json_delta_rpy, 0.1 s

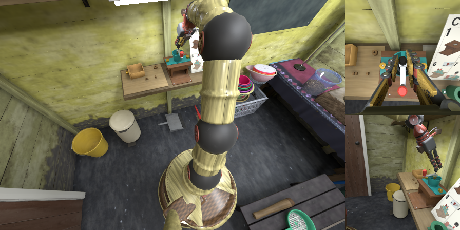R 721 -371 1023, 59 -15 -80, -25 -97 -1, 20. Base. Camera 34 149 1485, 44 -30 -84, -56 -83 0

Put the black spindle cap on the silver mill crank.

{"arm": {"position": {"x": 0.6, "y": -0.5, "z": -2.0}, "grip": 0.00}}
